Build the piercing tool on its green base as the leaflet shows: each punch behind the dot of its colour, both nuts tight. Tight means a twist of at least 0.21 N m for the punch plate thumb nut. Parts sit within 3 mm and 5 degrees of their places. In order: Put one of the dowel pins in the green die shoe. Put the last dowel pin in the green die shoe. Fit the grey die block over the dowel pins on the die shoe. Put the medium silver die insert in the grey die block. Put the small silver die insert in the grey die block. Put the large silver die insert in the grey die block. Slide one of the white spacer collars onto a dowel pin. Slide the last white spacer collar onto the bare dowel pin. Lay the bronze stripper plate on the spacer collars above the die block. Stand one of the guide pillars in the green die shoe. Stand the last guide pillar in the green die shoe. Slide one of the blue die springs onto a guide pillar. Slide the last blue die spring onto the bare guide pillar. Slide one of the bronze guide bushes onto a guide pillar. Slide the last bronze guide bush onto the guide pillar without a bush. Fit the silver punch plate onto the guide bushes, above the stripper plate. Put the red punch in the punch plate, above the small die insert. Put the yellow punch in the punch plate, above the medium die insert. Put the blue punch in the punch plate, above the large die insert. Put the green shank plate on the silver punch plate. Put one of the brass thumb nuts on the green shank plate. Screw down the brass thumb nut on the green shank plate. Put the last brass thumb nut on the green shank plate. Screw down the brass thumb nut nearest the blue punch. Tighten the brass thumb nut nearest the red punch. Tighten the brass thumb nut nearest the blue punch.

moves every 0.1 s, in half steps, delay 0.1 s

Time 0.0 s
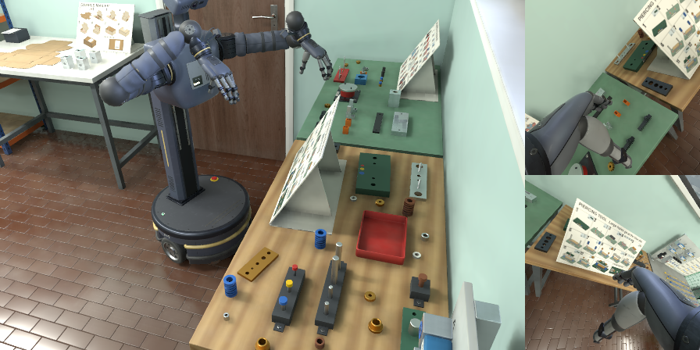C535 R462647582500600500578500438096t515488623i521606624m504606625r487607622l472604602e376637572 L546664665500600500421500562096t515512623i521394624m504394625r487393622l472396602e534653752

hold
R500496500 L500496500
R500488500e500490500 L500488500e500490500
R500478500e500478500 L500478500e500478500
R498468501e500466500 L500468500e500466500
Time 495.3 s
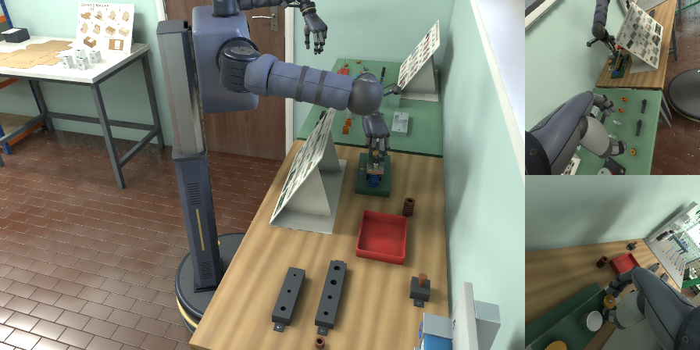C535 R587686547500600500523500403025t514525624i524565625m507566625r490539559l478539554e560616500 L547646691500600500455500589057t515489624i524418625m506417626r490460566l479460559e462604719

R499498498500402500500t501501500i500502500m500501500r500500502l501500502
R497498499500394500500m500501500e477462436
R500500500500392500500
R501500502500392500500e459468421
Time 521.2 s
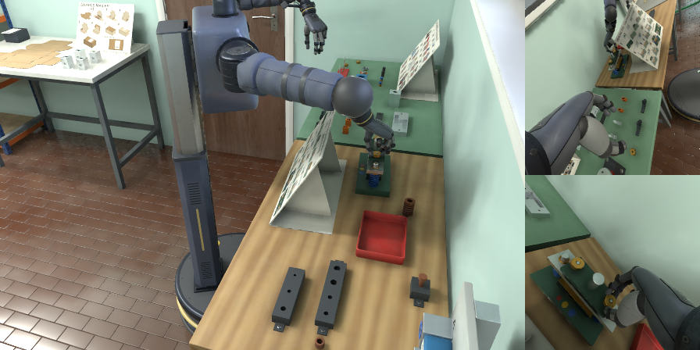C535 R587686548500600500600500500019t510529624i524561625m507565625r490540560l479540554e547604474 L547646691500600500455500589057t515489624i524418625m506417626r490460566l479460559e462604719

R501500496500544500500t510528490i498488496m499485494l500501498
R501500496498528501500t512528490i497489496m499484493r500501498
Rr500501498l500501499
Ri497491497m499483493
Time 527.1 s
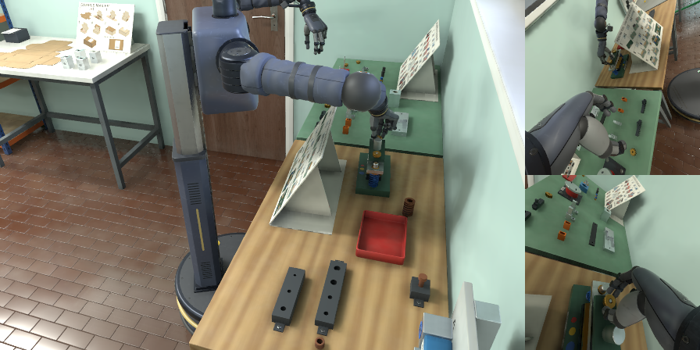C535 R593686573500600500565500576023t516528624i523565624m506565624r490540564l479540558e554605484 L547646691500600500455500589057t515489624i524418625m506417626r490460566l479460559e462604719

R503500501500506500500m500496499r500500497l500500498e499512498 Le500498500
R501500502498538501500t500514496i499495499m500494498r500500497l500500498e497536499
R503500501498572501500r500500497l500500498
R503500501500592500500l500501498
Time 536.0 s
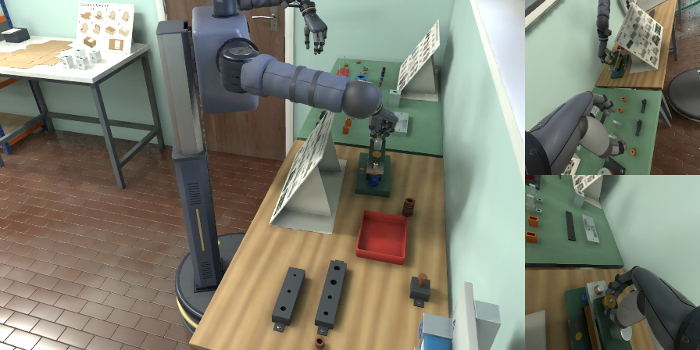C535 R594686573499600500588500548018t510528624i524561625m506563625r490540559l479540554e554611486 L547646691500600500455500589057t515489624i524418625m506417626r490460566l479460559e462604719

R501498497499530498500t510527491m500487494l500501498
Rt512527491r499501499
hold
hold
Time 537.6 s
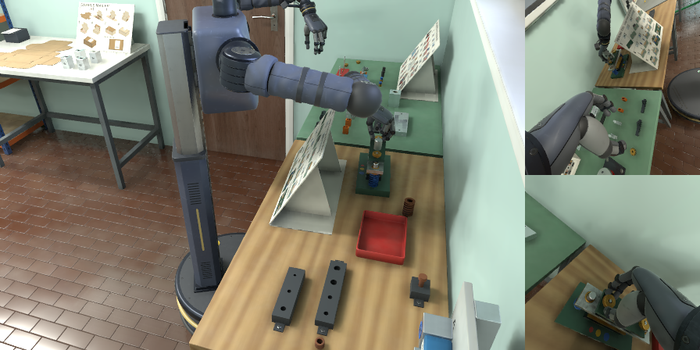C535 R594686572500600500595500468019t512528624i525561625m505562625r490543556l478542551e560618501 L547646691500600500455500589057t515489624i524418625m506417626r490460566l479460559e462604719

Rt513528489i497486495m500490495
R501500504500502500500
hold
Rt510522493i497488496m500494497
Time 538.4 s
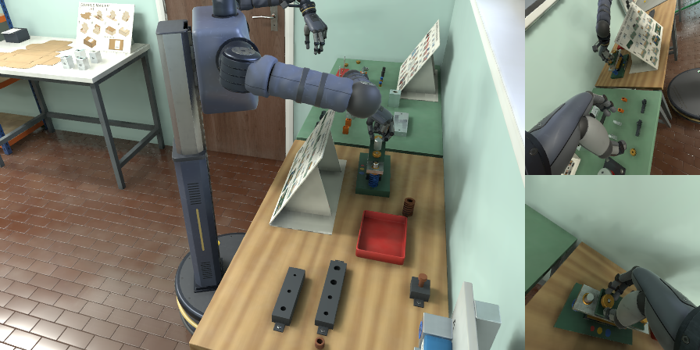C535 R594686572500600500591500459021t512526624i525563625m505561624r490543556l478542551e560620504 L547646691500600500455500589057t515489624i524418625m506417626r490460566l479460559e462604719

Rt502497500i500504500m500503500
hold
Ri500501500
Rt501501500m500503500r500500503l500499503
Rt501502500i499501500m501504501r500499504
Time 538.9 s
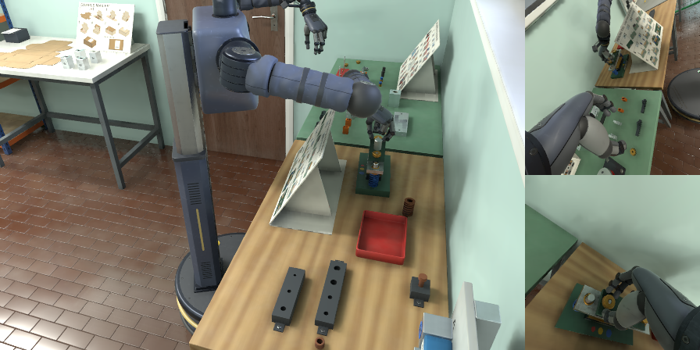C535 R594686572500600500592500460028t513523624i525567625m505564624r490543556l478542551e560620504 L547646691500600500455500589057t515489624i524418625m506417626r490460566l479460559e462604719

R499500498500494500500r500498507l501498506
R500500500500464500500l500499503e494484470
R500498500500432500500r500500504l500500503
R499498498500420500500r500500502l500500502
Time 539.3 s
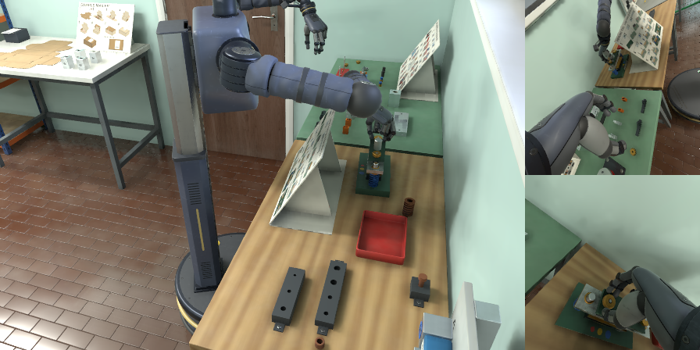C535 R594686573500600500596500471028t514524624i524568625m506568625r490541562l478540556e560618502 L547646691500600500455500589057t515489624i524418625m506417626r490460566l479460559e462604719

R499500498502416499500r500500502e478472433
R500500500502416499500
R500498500500416500500m500501500r500500501l501500501
R500498500500416500500e485468467
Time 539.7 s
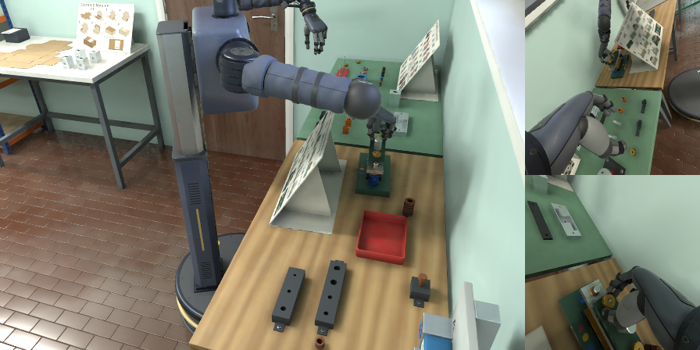C535 R594686573500600500595500532028t514525624i524568625m506568625r490541565l478540558e556613489 L547646691500600500455500589057t515489624i524418625m506417626r490460566l479460559e462604719

R500500500502422499500r500500501
R502498499502450499500l500499501
R502498499502482499500
hold
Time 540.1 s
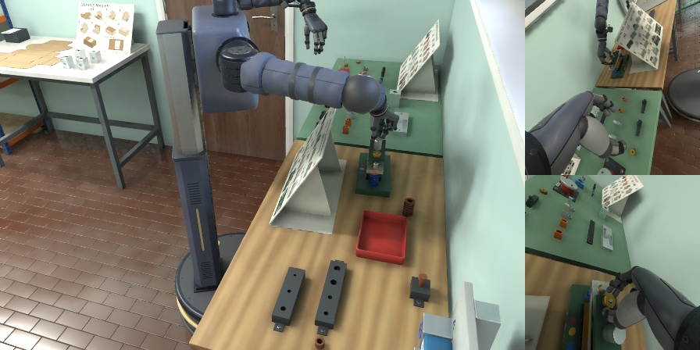C535 R594686573500600499566500575029t514525624i524568625m506569625r490541566l479540559e554607484 L547646691500600500455500589057t515489624i524418625m506417626r490460566l479460559e462604719

Rt501503500i500497500m500497500
Rt501505500i500496500m500495500
Rt500502500i500495500
Rt500499500i500495500m500495500
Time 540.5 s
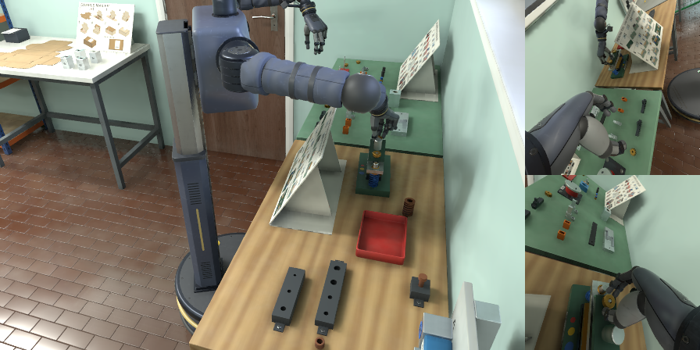C535 R594686573500600500565500576025t515526624i524566625m506566625r490541566l478539559e554606484 L547646691500600500455500589057t515489624i524418625m506417626r490460566l479460559e462604719

Rt500501500i499500500m500499500
Rt501512497i499496498m500496498r500500499l501500499
R499500498t502523493i499492497m500492496r500500497l501500497
Rt503526491i499489496m500490495
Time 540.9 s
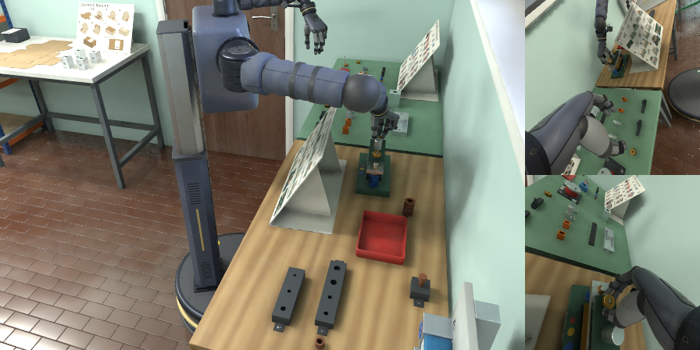C535 R594686573500600500565500576023t515526625i523564625m506563625r490541566l479539559e554606484 L547646691500600500455500589057t515489624i524418625m506417626r490460566l479460559e462604719

R500498500500502500500t503520494i499491498m499492497r500500497l501500497
R500500500500518500500r500500497l501501498
R500500500500536500500l501501498e501516502
R500498500500546500500t503521494i498491497m500492497r500500497l500500498
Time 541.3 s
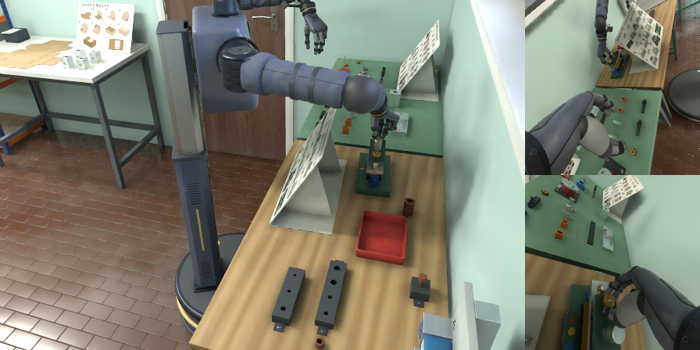C535 R594686573500600500567500574020t514528624i524564625m506563625r490540563l479539556e554607484 L547646691500600500455500589057t515489624i524418625m506417626r490460566l479460559e462604719

R501498502500548500500t505523492i498489496m500491496l500500498
R503498501500548500500t506525491i497488496m500489495r500501497l500500498
R502498499500546500500t507527491i497488496m500488495r500501497l500501498e509514522
R502500499500530500500t508526490m500487494
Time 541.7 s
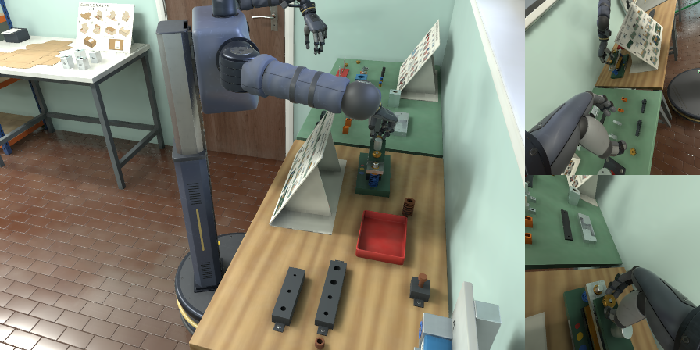C535 R594686573500600500590500544019t512529624i524562625m506563625r490540559l479540553e555612486 L547646691500600500455500589057t515489624i524418625m506417626r490460566l479460559e462604719

Rt510526490r500501498l500501499
hold
R501500497
R501500497500502500500t512527490r499501499l500501499
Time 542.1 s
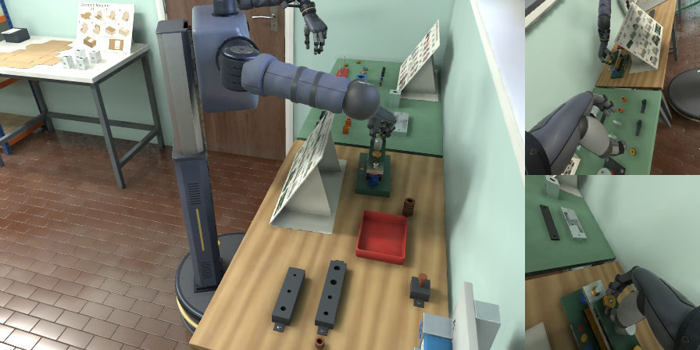C535 R594686573500600501595500532019t510529623i524562625m506563625r490542556l478541551e555613488 L547646691500600500455500589057t515489624i524418625m506417626r490460566l479460559e461603719

R501500497500516500500
R501500497498530501500
R501500497498536501500t513527490r500501500
R501500497500536500500e511508526
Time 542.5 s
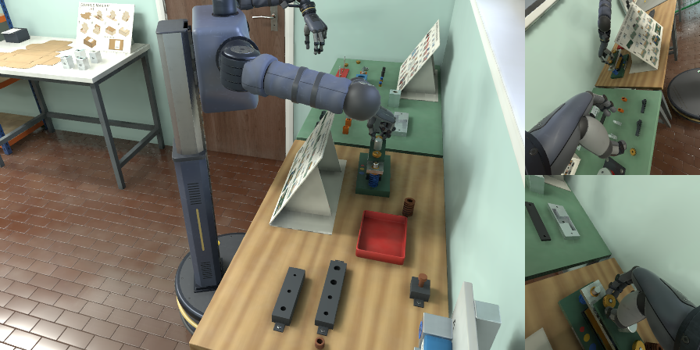C535 R594686573500600500598500518019t510529623i524562625m507563625r490543556l478542551e556614490 L547646691500600500455500589057t515489624i524418625m506417626r490460566l479460559e461603719

R501498502500524500500
Rt513527490i498487495m499491496
hold
hold
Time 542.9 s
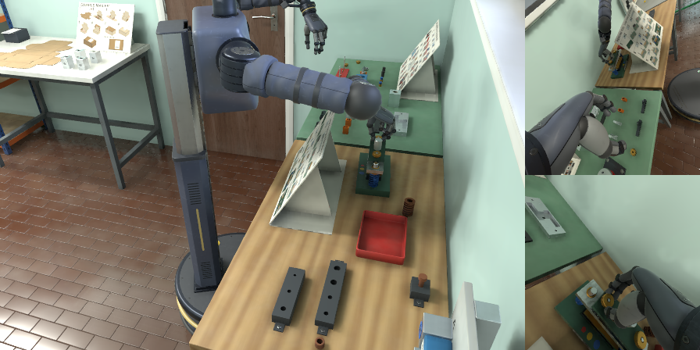C535 R594686572500600500600500504018t511529624i524563625m506560624r490543556l478542551e558615494 L547646691500600500455500589057t515489624i524418625m506417626r490460566l479460559e462604719

Rt511522492i498489496m500494497
Rt504509498i499496499m500498499
Rt500499500i500501500m500501500
Rt500498500i500502500m500502500
Rt501497500i500503500m500503500
R499500503i500503500m500503500
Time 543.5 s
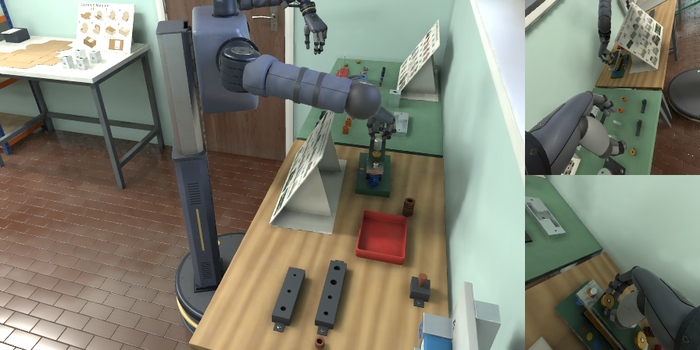C535 R594686572500600500600500504021t510527624i524564625m505561624r490543556l478542551e558615494 L547646691500600500455500589057t515489624i524418625m506417626r490460566l479460559e462604719

Ri500502500
Rt501499500
hold
Rt501500500
R498500501500494500500
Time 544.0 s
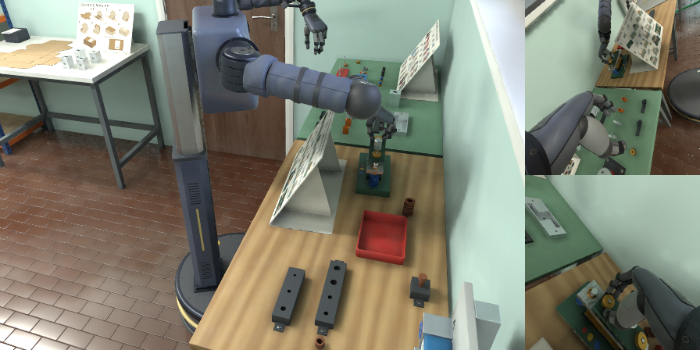C535 R594686572500600500600500504027t511524624i524567625m505564624r490543556l478542551e558615494 L547646691500600500455500589057t515489624i524418625m506417626r490460566l479460559e462604719

R498500501500458500500t501501500m500502500r500498503l500499503
R500500500500418500500t502501500m501503501e479474450
R499500498502406499500r500498503
R497500499503412501500i500501500r500498503l500500503e492446475
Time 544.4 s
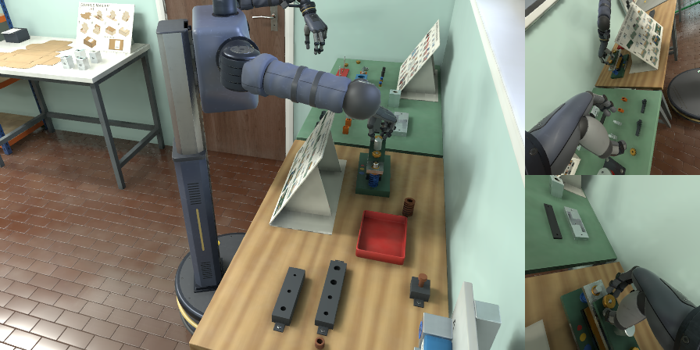C535 R594686573500600499590501543027t513525624i524567625m506566624r490541559l478541553e555613488 L547646691500600500455500589057t515489624i524418625m506417626r490460566l479460559e462603719

R500500500502428499500t501500501m500501501r500498503l501498505
R503494503502462499500r500499503
R503496501t501500500
Rr500500502l500500502
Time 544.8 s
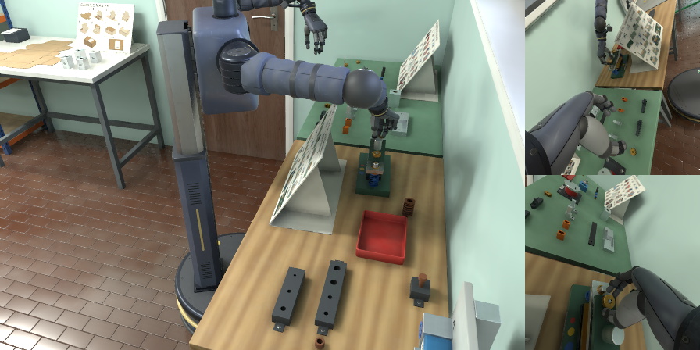C535 R594686573500600500565500576029t514524625i524568625m506568625r490539562l479539558e554604485 L548646691500600500455500589057t515489624i524418625m506417626r490460566l479460559e462605719

Rt501502500i499495501m500495500r500501503
Rt501500500i499491500r500501503
Ri500495500m500495500
Rt501502499i500498499m500499499
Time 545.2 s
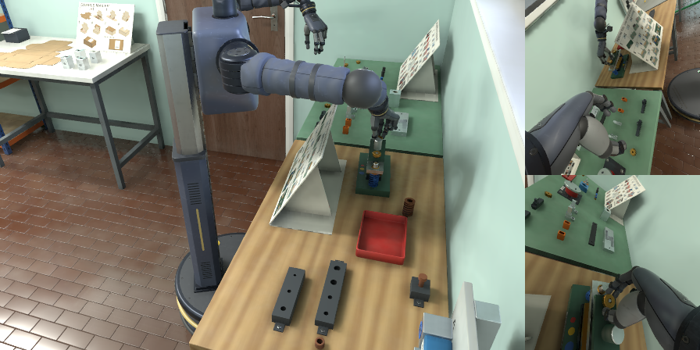C535 R594686573500600500565500576024t515525624i524564626m506564626r490540565l478539559e554604485 L547646691500600500455500589057t515489624i524418625m506417626r490460566l479460559e462605719

Rt501514497i499494498m500494498r500500499l501500499
Rt502524493i498489496m500490495r500500497l501500497
R497500499500506500500t502520495i498490497m500491497
R500500500500526500500i498489497m499491496r500500497
